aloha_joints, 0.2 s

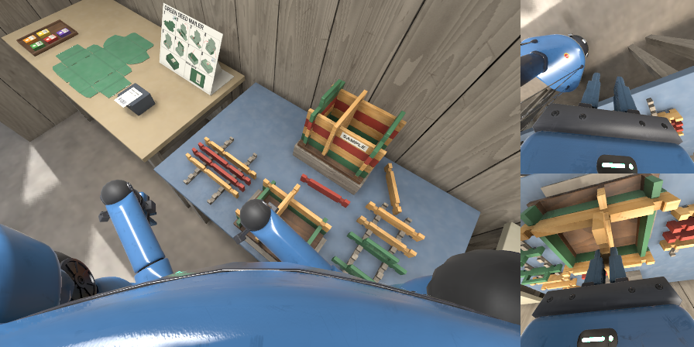R joints -50 -8 116 -19 -107 84, 327 -32 168, 24 -20 -95, 64 77 0, 14. L joints 33 -7 107 0 -100 -109, 346 385 116, 0 0 -100, 97 23 0, 28. Torso joints 800. Base. Head 0 62. Camera 95 2 927, 47 0 -88, 0 -100 0
[0.568, -0.115, 1.867, 0.004, -1.751, -1.906, 0.29, -0.867, -0.145, 2.022, -0.333, -1.859, 1.462, 0.14, 0.800, 0.000, 0.000, 0.000, 0.001, 1.082]

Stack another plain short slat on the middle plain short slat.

[0.567, -0.116, 1.868, 0.004, -1.751, -1.905, 0.29, -0.882, -0.137, 1.986, -0.326, -1.830, 1.478, 0.00, 0.800, 0.000, 0.000, 0.000, 0.001, 1.082]
